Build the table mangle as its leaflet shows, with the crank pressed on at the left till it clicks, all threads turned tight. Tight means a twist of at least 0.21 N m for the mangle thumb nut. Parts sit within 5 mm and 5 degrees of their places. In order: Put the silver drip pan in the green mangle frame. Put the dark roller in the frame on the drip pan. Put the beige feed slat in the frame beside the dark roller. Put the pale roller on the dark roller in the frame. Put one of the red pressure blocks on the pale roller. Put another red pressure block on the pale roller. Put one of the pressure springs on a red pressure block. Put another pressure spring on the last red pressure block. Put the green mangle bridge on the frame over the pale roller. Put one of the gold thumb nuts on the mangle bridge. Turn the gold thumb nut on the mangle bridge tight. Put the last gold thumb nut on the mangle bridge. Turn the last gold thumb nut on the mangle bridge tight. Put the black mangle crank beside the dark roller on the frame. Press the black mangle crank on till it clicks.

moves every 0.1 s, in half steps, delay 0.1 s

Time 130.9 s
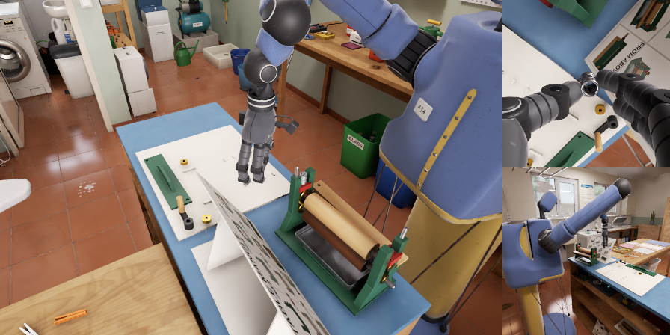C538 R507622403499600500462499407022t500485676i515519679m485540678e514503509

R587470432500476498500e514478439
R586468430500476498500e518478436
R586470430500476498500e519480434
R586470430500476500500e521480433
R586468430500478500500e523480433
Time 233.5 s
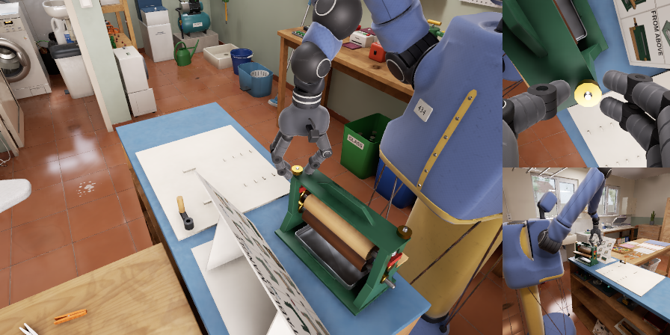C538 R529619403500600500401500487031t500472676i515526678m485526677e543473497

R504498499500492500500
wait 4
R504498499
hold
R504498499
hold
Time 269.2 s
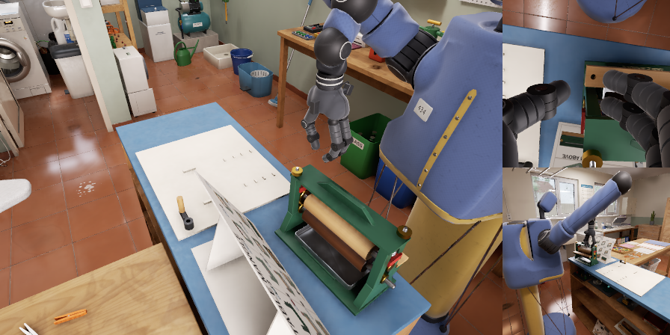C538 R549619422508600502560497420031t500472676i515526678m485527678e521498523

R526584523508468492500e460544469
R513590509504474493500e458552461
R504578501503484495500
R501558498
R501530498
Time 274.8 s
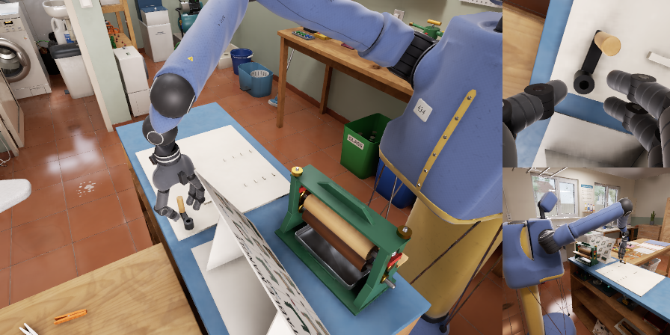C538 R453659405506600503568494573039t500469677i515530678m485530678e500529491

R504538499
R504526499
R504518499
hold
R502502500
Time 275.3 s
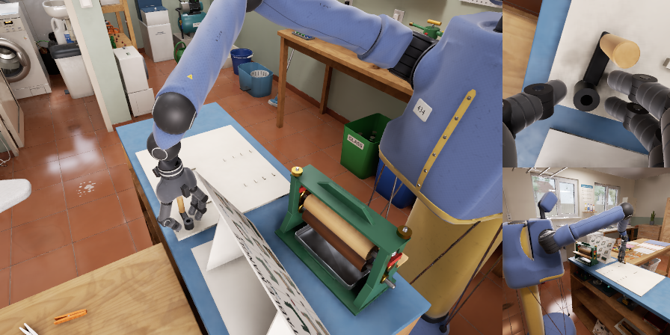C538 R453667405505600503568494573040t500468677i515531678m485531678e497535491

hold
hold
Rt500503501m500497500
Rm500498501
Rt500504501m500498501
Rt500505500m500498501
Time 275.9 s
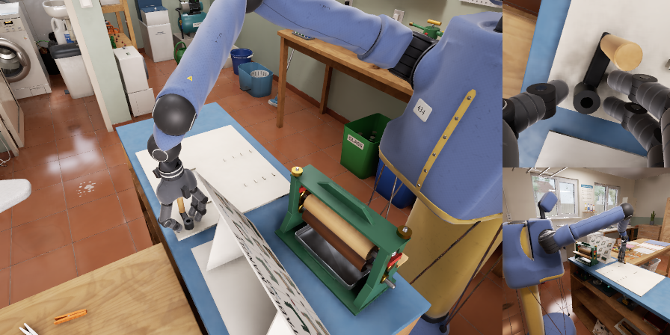C538 R453669405505600503568494573036t500471678i515531678m485529679e497535491

Rt500506499m500497500
Rt500506499m500496500
Rt500506499m500496500
Rt500505499m500496499
Rt500505499m500496499
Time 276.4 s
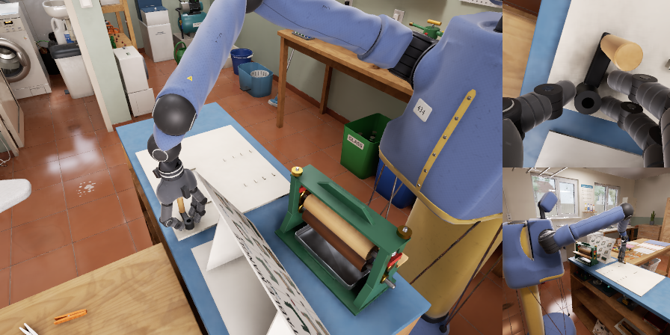C538 R453668405505600503568494573026t500479677i515531678m485525679e497535491

Rt500505499m500495499
hold
Rt500505499
R504494499498500500500t500506499
R501482504495500497500t500508498
R496468511490500494500t500508498
R490460519488500495500t500508497
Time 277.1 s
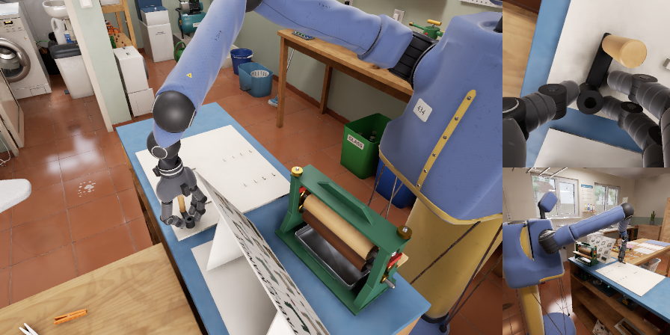C538 R453667406507600501568495573023t500482677i515531678m485526680e497535492

R489462523486500493500t500506497
R488466526486500493500t500505497e501498549
R486468528488500493500
R487472530488500493500
R483478533486500493500
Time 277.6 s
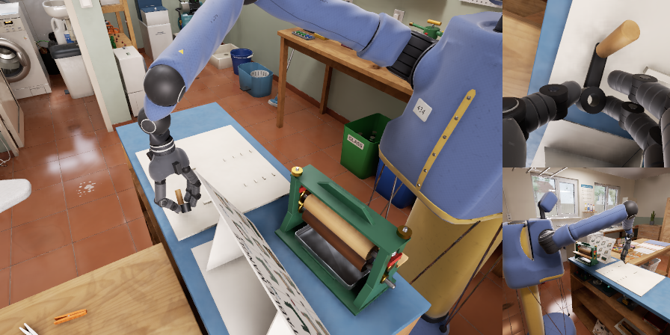C538 R449659411512599490567499574022t500484676i515531678m485527680e498532506

R482486535486500493500
R482490537488500493500
R482496537488500493500
R483498533488500493500
R491498521
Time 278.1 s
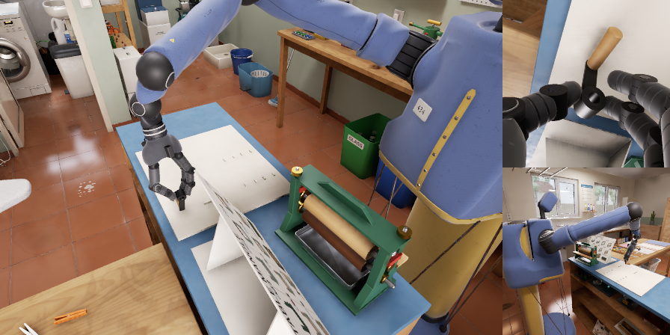C538 R444656422519596478568504574022t500484676i515531678m485527680e498536520

hold
R503496497
hold
Rt500500502m500490498
Rm500488498
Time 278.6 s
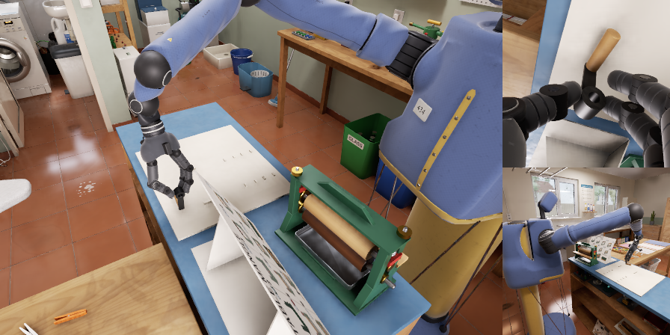C538 R443656423520595476568504574022t500484676i515531678m485527680e498537524

Rt500501503
Rt500504500m500490498
Rt500508498
Rt500511494
Rt500511494
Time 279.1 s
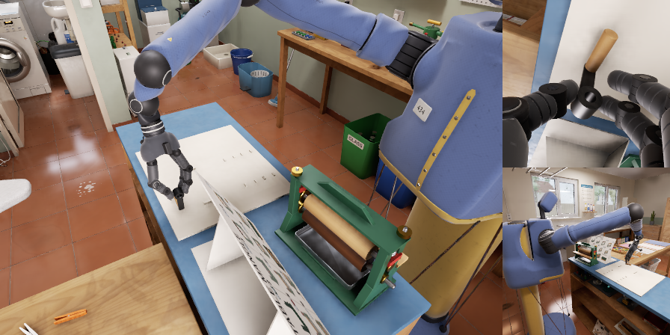C538 R443656424520595476568504574023t500481679i515531678m485524681e498537524

hold
hold
hold
hold
hold
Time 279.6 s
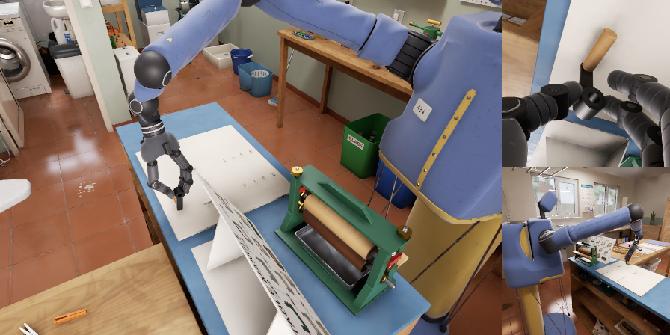C538 R443656424520595476568504574021t500485676i515531678m485526681e498537524

hold
hold
R501478498
R504456499
R510428498500494502500
R520412499501488504500
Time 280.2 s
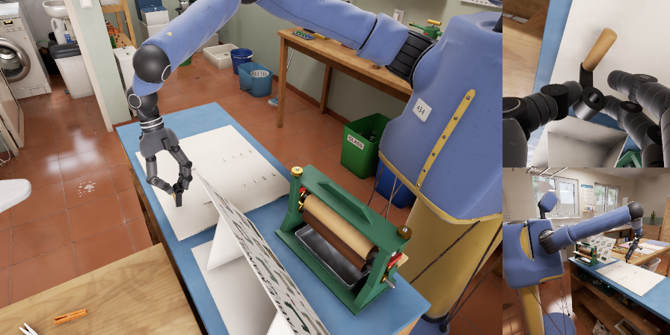C538 R443651424520595476567504574021t500485676i515531678m485526681e499535524

R543406498501482506500e529434499
R566410501504478507500
R584418500504476507500
R593428500503478505500
R597436501503478503500
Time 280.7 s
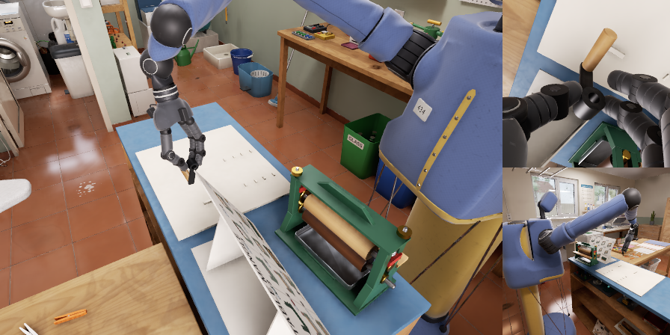C538 R458628424517597481553507584021t500485676i515531678m485526681e508518528

R597438503503476503500
R599438503503474503500e539448515
R599436501503474503500
R600434499505474505500
R598434499505476503500
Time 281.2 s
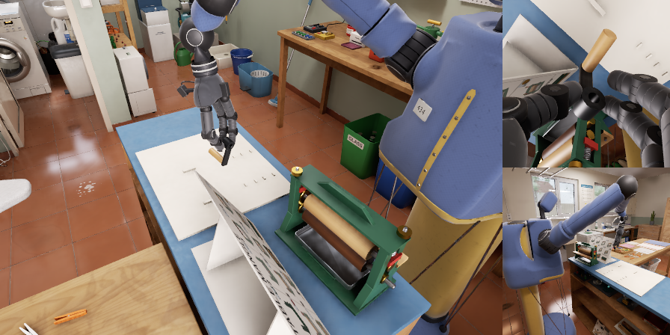C538 R480614425516598485535508593021t500485676i515531678m485526681e518505534

R597432499505476503500e543452508
R591432501502476501500e543452506
R578440500502480501500e538460503
R559452498502486500500
R533474498
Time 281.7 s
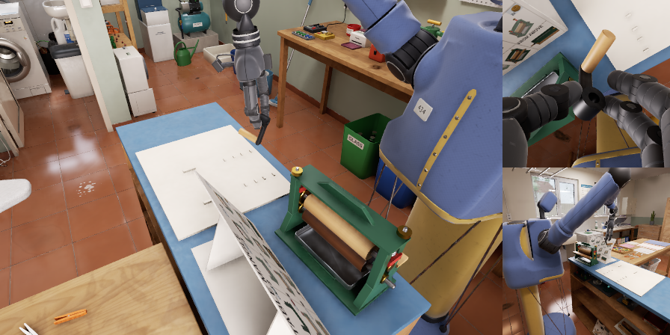C538 R505596425514599492514507599021t500485676i515531678m485526681e530492537

R512490499501498498500
hold
hold
R503496497
hold
hold
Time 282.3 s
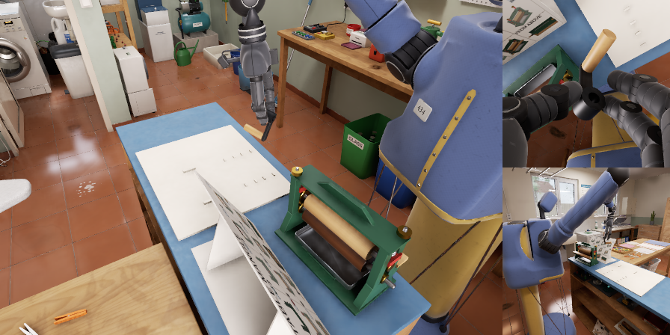C538 R508594425515599492512506599021t500485676i515531678m485526681e532490537

R503496497
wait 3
B500500503
B500500510
R503498497 B500500521
B500500533
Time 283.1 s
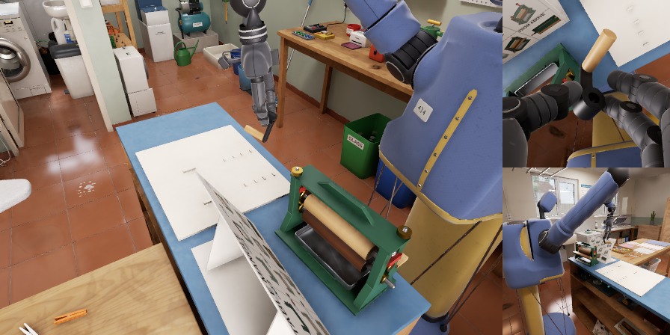C538 R508594422515599493510506599021t500485676i515531678m485526681e531490535

B500501544
B500501553
B500500562
B500500569
B500501575
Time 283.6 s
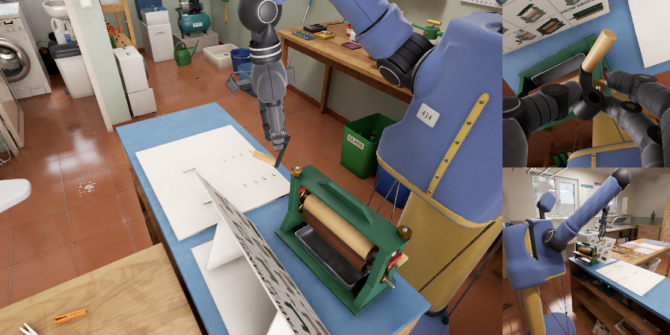C538 R514594398516599495494506600021t500485676i515531678m485526681e518490512

B500501578
B500501581
B500501582
B500501581
B500501577
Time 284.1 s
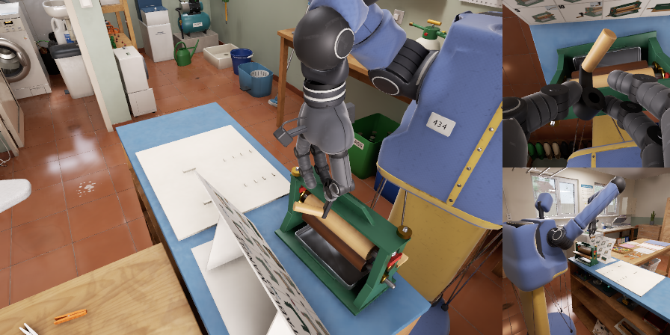C538 R537594354517599501463506593021t500485676i515531678m485526681e506490468

B500501573
B500500566
B500500559
B500501550
B500501539
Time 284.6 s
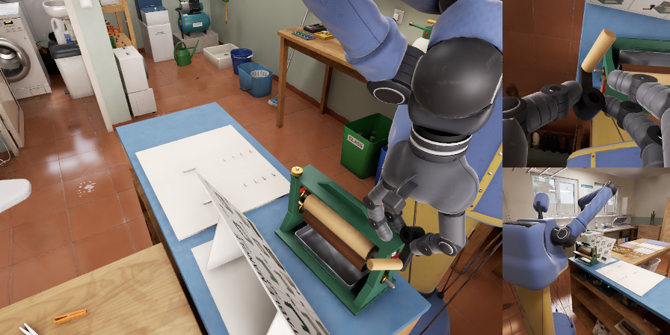C538 R564594327516599505442506581021t500485676i515531678m485526681e506490428

B500500528
B500500517
hold
hold
hold
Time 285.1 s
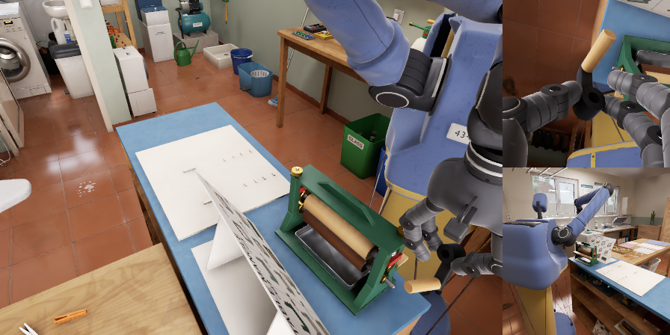C538 R573594320516599506436506577021t500485676i515531678m485526681e508490414

hold
R506482501500488502500
R508470500499474506500
R513478501500462508500
R519500504500454510500
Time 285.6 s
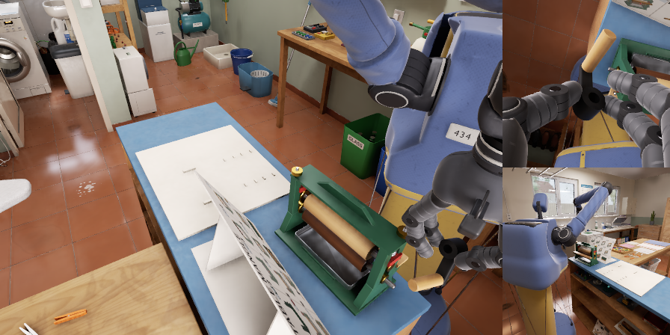C538 R573591320513599507427504568021t500485676i515531678m485526681e511487414

R524530505502448510500e547478464
R528550504504448509500e545486454
R528568504506448509500e540496443
R530578505506448507500e538504437
R530580507506448507500e538506437
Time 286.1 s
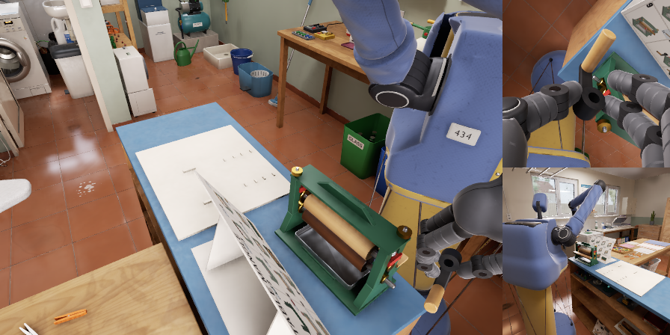C538 R579603321500599513404496528021t500485676i515531678m485526681e524482403

R529576508508448506500e542508434
R528572506510448506500e546510433
R528572504510450506500e550514433
R528572506512450505500e554516432
R528574506513450503500e555520427
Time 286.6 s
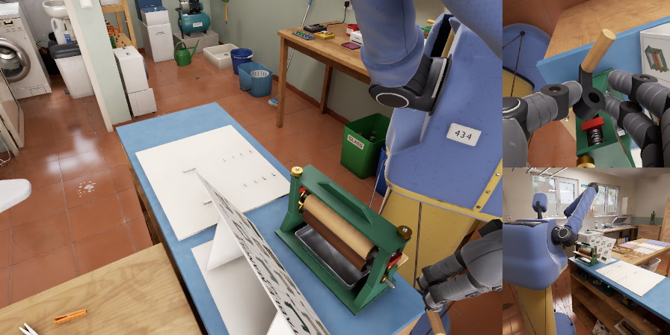C538 R585624322487597518402490481021t500485676i515531678m485526681e537484386

R529580508515448503500e557526422
R527584510515450503500e559532422
R522582515517450502500e559536428
R515572521517450502500e555532437
R504556532519452502500e548524453
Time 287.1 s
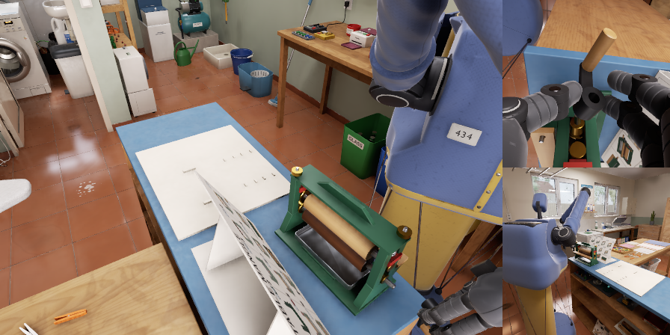C538 R591646325475594524422495437021t500485676i515531678m485526681e553490366

R492540543519456502500e538514468
R482522545515466501500e516504490
R477506542508480500500e497496505
R484498528504492499500
hold
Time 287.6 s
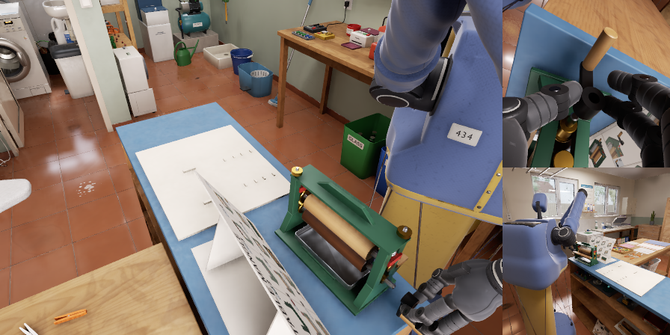C538 R587654335467591526445504417021t500485676i515531678m485526681e560493360

hold
R504498499500500502500
hold
R503498505499498506500
R502498510498496511500
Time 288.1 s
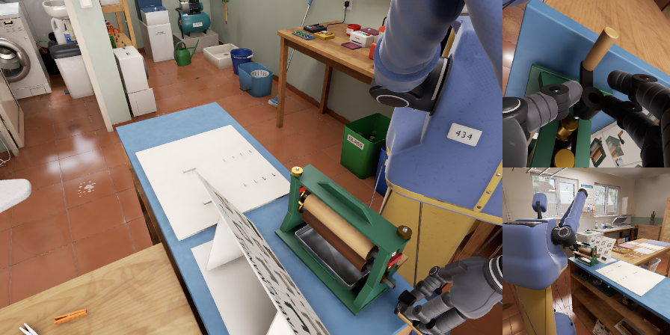C538 R587654336466590526445504416021t500485676i515531678m485526681e560493361

R503500512498496511500
R501500512498496509500
R498498511498498507500
R496496511
R496496511
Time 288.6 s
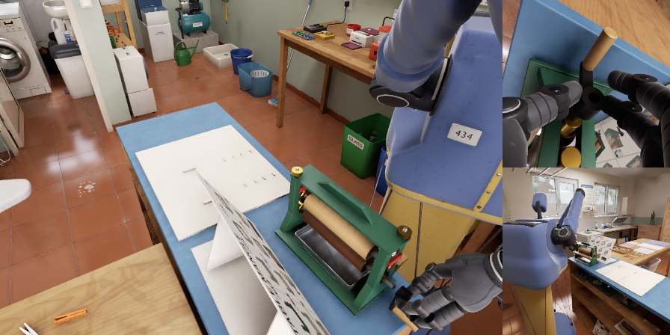C538 R586655338458588524447498415021t500485676i515531678m485526681e567492359

R496498511
R496498509
R496496509
R496496511
R496496511
